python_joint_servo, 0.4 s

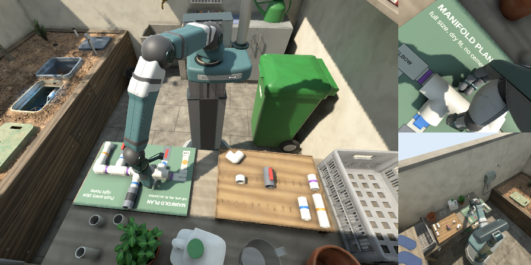R joints 32 69 77 34 -26, 503 -276 938, -60 6 -80, 80 -8 -60, 47, tips 15 15 125, 24 78 125, 7 78 126. Torso joints 877. Base. Camera 877 -55 1732, -61 0 -79, 2 100 -2
arm.servo_j([0.555, 1.207, 1.344, 0.590, -0.455])
arm.gripper.move(0.047)
arm.move_thumb(0.015, 0.015, 0.125)
arm.move_index(0.024, 0.078, 0.125)
arm.move_middle(0.007, 0.078, 0.126)
torso.move(0.877)
base.move(0.000, 0.000, 0.000)

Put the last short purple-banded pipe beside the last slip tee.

arm.servo_j([0.569, 1.162, 1.326, 0.654, -0.469])
arm.move_index(0.024, 0.077, 0.125)
base.move(0.000, 0.000, 0.001)
